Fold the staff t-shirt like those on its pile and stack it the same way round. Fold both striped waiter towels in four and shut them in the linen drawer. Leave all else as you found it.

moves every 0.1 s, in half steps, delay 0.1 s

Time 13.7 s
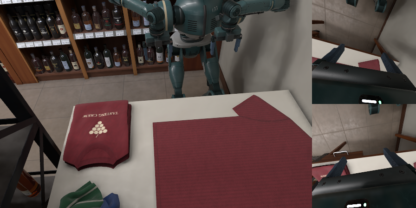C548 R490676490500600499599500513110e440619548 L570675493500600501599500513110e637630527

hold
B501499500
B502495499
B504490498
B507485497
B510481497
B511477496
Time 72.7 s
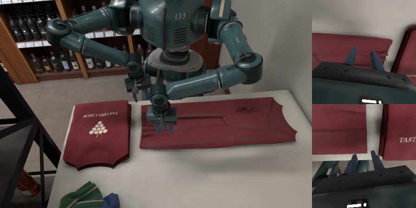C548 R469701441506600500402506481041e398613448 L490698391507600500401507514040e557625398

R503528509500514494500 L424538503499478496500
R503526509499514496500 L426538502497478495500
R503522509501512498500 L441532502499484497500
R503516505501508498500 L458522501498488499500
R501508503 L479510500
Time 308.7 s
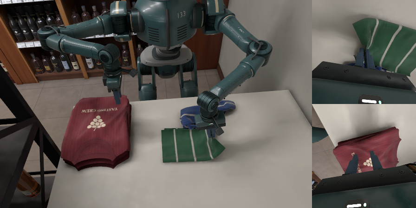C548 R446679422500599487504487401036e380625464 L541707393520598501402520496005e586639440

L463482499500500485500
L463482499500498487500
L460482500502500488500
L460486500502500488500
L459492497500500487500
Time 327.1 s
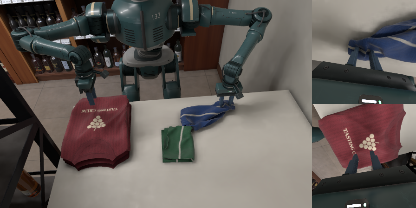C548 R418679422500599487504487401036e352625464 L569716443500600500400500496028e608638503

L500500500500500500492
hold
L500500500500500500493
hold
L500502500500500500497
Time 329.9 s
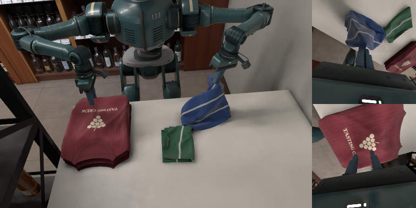C548 R418679422500599487504487401036e352625464 L547670437473596493422474443002e608632499

L454460485503472518500
L454458485503472518500
L454458485501472517500
L454458485501472517500
L456462486501474517500
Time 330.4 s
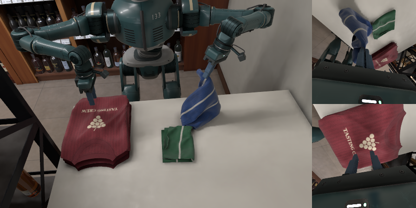C548 R418679422500599487504487401036e352625464 L536660433462592487442466426002e606630493

L464468489501478515500
L475476492501484511500
L487488496
L496496499499498502500
hold
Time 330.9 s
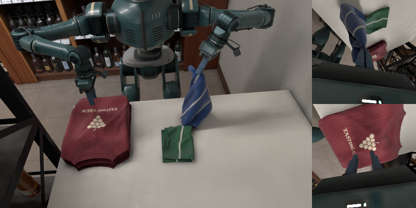C548 R418679422500599487504487401036e352625464 L530654431457588482455462420002e605629490

hold
hold
hold
hold
hold
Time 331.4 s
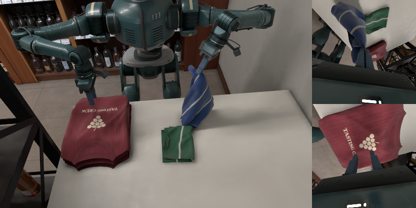C548 R418679422500599487504487401036e352625464 L530654431457588482455462420002e606629490

hold
hold
hold
L500500500500498500500
hold
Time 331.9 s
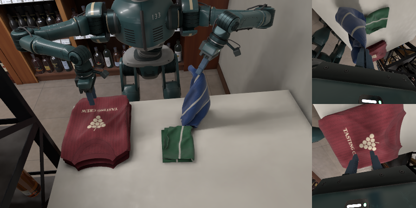C548 R418679422500599487504487401036e352625464 L530654431457588482455462419002e606629490

hold
hold
hold
hold
hold
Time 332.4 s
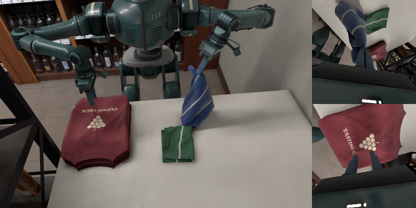C548 R418679422500599487504487401036e352625464 L530654431457588482455462419002e606629490

hold
hold
hold
hold
hold
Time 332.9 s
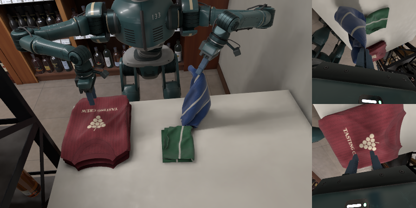C548 R418679422500599487504487401036e352625464 L530654431457588482455462419002e606629490

hold
hold
hold
hold
hold
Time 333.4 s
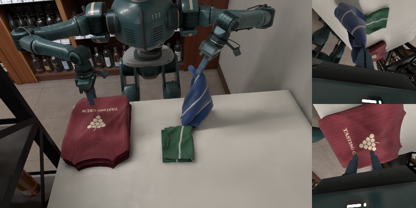C548 R418679422500599487504487401036e352625464 L530654431457588482455462419002e606629490

hold
hold
hold
hold
hold
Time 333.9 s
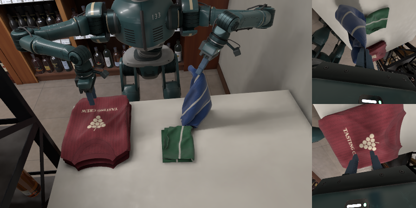C548 R418679422500599487504487401036e352625464 L530654431457588482455462419002e606629490

hold
hold
hold
hold
hold
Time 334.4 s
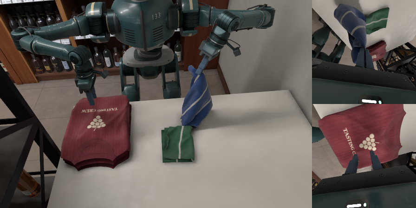C548 R418679422500599487504487401036e352625464 L530654431457588482455462419002e606629490

hold
hold
hold
hold
hold
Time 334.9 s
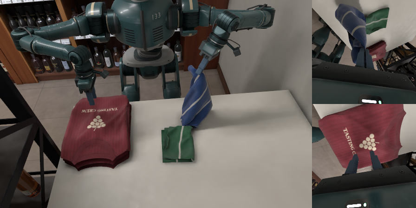C548 R418679422500599487504487401036e352625464 L530654431457588482455462419002e606629490

hold
hold
hold
hold
hold
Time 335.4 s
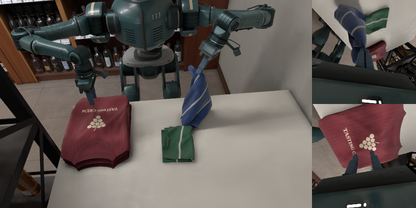C548 R418679422500599487504487401036e352625464 L530654431457588482455462419002e606629490

hold
hold
hold
hold
hold
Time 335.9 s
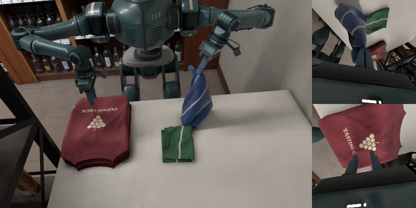C548 R418679422500599487504487401036e352625464 L530654431457588482455462419002e606629490

hold
hold
hold
hold
hold
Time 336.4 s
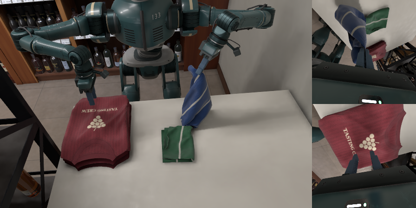C548 R418679422500599487504487401036e352625464 L530654431457588482455462419002e606629490

R502500501501500498514
R512496502500500494500 L501500498502498501500
R524492503500500485500 L499500497504494499500
R540488506501500477500 L499498496505490497500
R552484508501500471500 L497498495507486498500
R556480507502500467500 L497498495507484498500
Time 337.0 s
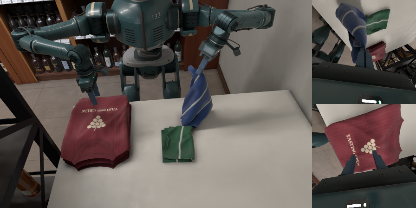C548 R425677423513598487502487401050e352626465 L530654430459589482459465416002e605629488

R556480507503500465500 L498498493509484499500
R556480507500500466500 L500498494509486499500e493486487
R558480510500500466500 L497498495509486499500
R556480509502500467500 L497496495507486498500
R556480509502500467500 L500498494507486498500
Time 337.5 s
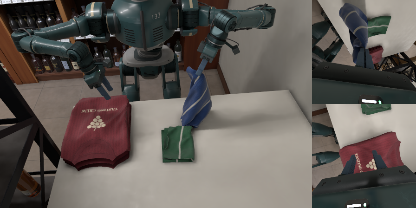C548 R440672425543590488498488401050e351628466 L529654429462591484471472408002e603626485

R556480507502502467500 L500500494507486498500
R560480509503502465500e503506497 L497500495509484499500
R568482509503500465500 L498498493509482499500
R579484508502500467500 L499498491509480497500
R587488509503500470500 L499498491508480496500
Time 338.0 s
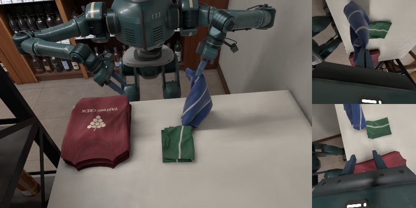C548 R457666427568572489494491401050e353631463 L529653427466593486485480403002e602625481

R590492508503500470500 L499498491508480496500
R590492508503500470500 L498498493509480497500
R590492508503500470500e544516453 L496498492510480495500
R592492508505500472500 L496500492510480495500
R588492507505500472500 L499500491509480497500
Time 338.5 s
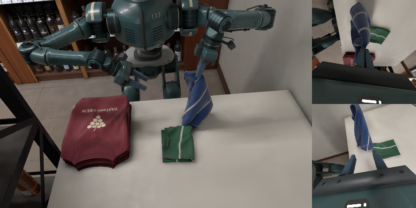C548 R482664429586551492492497400050e364636450 L528653425473596488503489401002e599623475

R570494505503500476500 L500498494507484498500
R549496503502500482500 L499498496505488497500
R527498502
L498500499500498500500
hold
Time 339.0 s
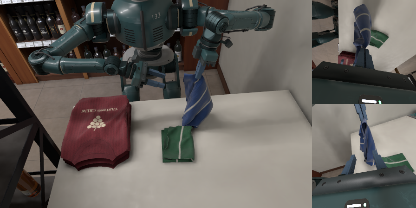C548 R496662430593537493492500400050e371641444 L528653424476597490514494401002e598622473

R498500499
hold
hold
hold
hold
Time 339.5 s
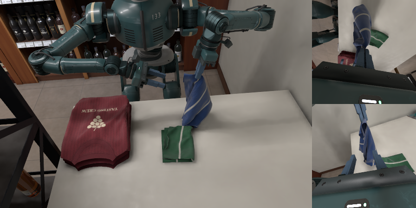C548 R496662430593537493492500400050e371640444 L528653424476597490514493401002e598622473

hold
hold
hold
hold
hold
R505492497499500502492
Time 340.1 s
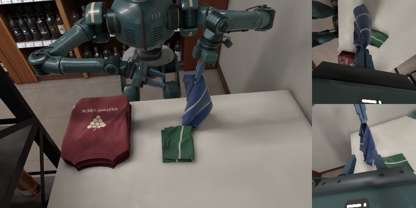C548 R496662430593537493492500400050e371640444 L528653424476597490514493401002e598622473

R510482495500498506500
R518472491500496513493
R522466490501496517500
R524464491501496517500e536450478
R522462490501496517500
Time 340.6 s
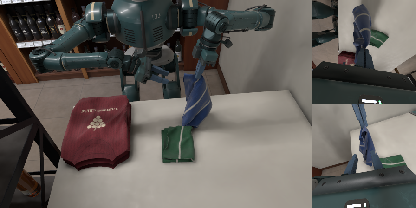C548 R502654428587549496496500400040e378632439 L528653424476597490514493401002e598622473

R523460488501496517500
R525460489499496516500
R526466489499496516500
R528472492500498515500
R533496496501498509500
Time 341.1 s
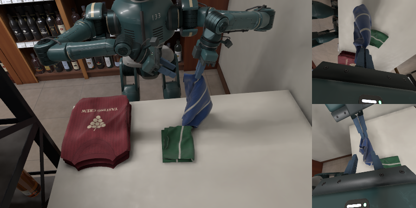C548 R509645425579561499499500400040e390621435 L528653424476597490514493401002e598622473

R539518498
R540532498
R538532499498502499500
R532524500
R521516498
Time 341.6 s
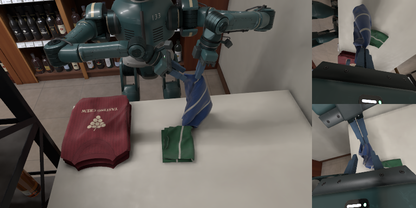C548 R518652425579561499499500400040e400622432 L528653424476597490514493401002e598622473

R511510499500500500500
hold
hold
hold
R502502501500500500495
R506504502
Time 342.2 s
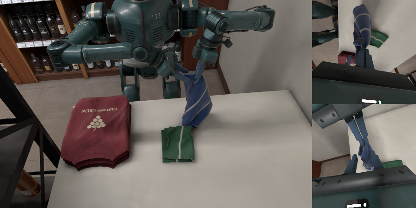C548 R520653425579561499499500400036e402623431 L528653424476597490514493401002e598622473

R506504502500500500495
hold
R501500498500500500495
hold
R500500500500500500495
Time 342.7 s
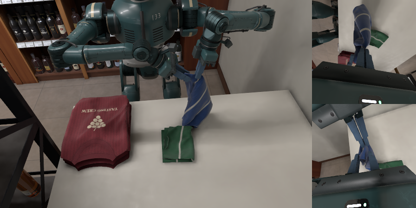C548 R520654425579561499499500400026e402623431 L528653424476597490514493401002e598622473

hold
R499500502500500500495
hold
R500500500500500500495
hold
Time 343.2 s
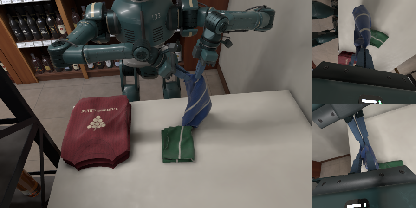C548 R520654425579561499499500400013e402623431 L528653424476597490514493401002e598622473

R500500500500500500496
hold
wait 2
R500500500500500500497
R500500500500500500492
hold
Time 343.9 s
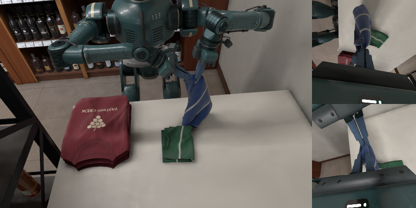C548 R520654425579561499499500400003e402623431 L528653424476597490514493401002e598622473

hold
hold
R500500500500498500497
hold
hold
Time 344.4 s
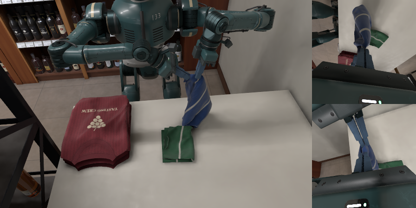C548 R520654425579561499499500400003e402623431 L528653424476597490514493401002e598622473

hold
hold
hold
R501500503
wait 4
L500500500500498500533
L500500500500500500500
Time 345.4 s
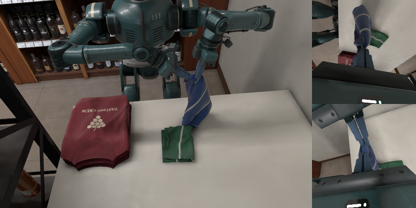C548 R520654425579561499499500400003e402623431 L528653424476597490514493401007e598622473

hold
hold
hold
hold
hold
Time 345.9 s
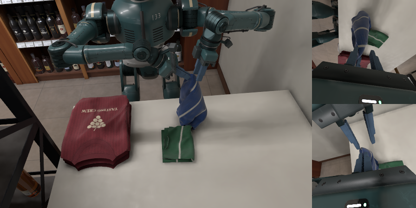C548 R520654425579561499500500400003e402623431 L528653424476597490514493401035e598622473

hold
hold
hold
R498498499 L504486499499500504525
R498498499502502501500 L513472500499502510500
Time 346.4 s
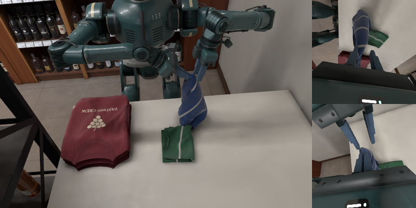C548 R520653425579561499499500400003e402623431 L528651424474596490514493401044e598622474

R496494499 L525464502496504518500
R496490499 L535468503495506522500
R494482498 L547482504496506526500
R494476498 L556498507495506530500
R495474496 L561504507493508529500
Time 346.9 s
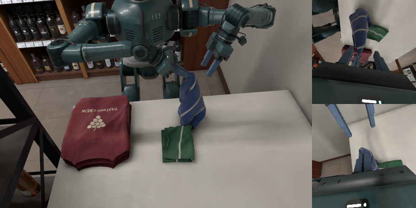C548 R519650425579561499499500400003e401621432 L539646424455588488511492401060e604627487

R497474497499500502500 L560508509493508529500
R497474497 L554522509496506526500
R498476499501500504500 L548538509497504522500
R498480499500500506500 L539550508500502519500
R499482497499500508500 L535556509501502517500
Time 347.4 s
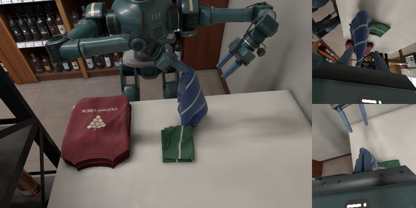C548 R518643424577564499498500400003e402618432 L553653427435575487508490401060e608632504

R499482497499500508500 L531560510501502515500
R498484499499500508500 L531560508501502515500
R499484497500500506500 L533558508501502515500
R499484497500500506500 L531556510501502515500
R499486497500500506500 L525546508501500511500
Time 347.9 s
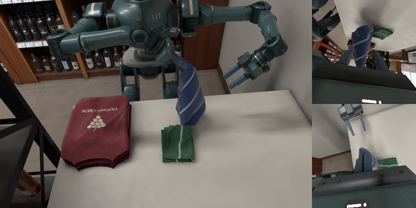C548 R518639423572569499498500400003e405613433 L562669429424564489508493401060e609634510

R500490500501500504500 L517534505499500508500
R500494500 L510518503
hold
hold
hold
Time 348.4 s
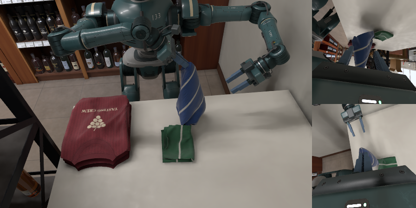C548 R518637423571571499498500400003e406612433 L564674430422562489508493401060e609634511

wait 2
R501500498 L501500498
R501500496 L499500496 B498500500
R501500492 L501500492 B496500500
R501500490 L499500489 B494500500
R500498485 L500500485 B493500500
